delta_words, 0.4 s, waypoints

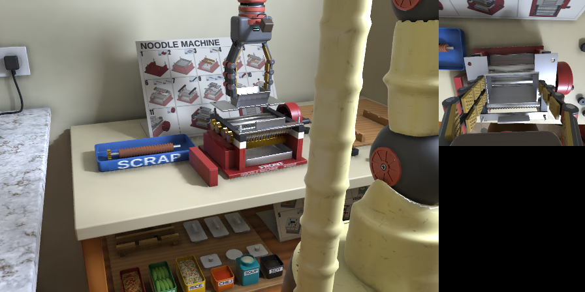R 78 259 1008, 0 100 -1, 92 0 40, 89. Camera 432, 0 38 92, 100 0 0

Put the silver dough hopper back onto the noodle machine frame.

R down 5 tipaway 0 close 11
